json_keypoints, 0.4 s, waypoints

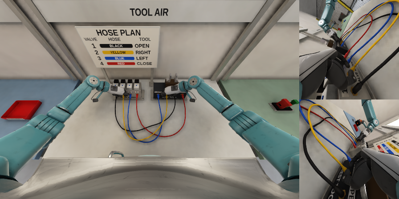R 531 -121 70, 31 11 -94, 0 99 12, 4, tips 19 34 106, 18 61 108, 7 45 62. L 531 186 67, 31 -12 -94, 2 99 -12, 5, tips 20 -34 105, 18 -61 107, 6 -46 62. Base. Head 0 55. Camera 110 0 635, 57 0 -82, 0 -100 0
{"right": {"points": [493.6, -134.3, 183.6, 531.2, -133.1, 69.0, 531.1, -108.7, 71.8], "thumb": [19.5, 34.0, 105.6], "index": [17.9, 61.4, 108.2], "middle": [6.6, 45.5, 62.5]}, "left": {"points": [493.7, 199.9, 179.8, 531.5, 198.0, 65.2, 530.9, 173.5, 68.1], "thumb": [19.9, -33.8, 105.2], "index": [18.2, -61.5, 107.5], "middle": [6.2, -45.6, 62.5]}, "base": [0.0, 0.0, 0.000], "head": [0.001, 0.969]}

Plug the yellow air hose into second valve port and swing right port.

{"right": {"points": [452.3, -189.0, 224.4, 489.3, -198.9, 109.2, 495.0, -163.5, 113.7], "thumb": [17.5, 25.0, 105.6], "index": [16.9, 69.0, 107.7], "middle": [6.6, 43.2, 73.0]}, "left": {"points": [455.3, 228.6, 222.7, 492.3, 238.6, 107.5, 496.8, 202.3, 111.7], "thumb": [17.6, -24.6, 105.9], "index": [17.2, -69.4, 107.5], "middle": [6.1, -44.6, 71.8]}}
